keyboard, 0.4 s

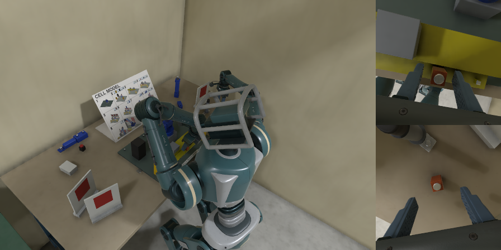R 317 954 1381, 1 100 0, -24 0 97, 68. L 74 901 869, -23 96 17, 59 -1 81, 46. Base. Camera 1029, 6 65 75, 100 -9 0

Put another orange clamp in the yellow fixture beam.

L> a1 r21
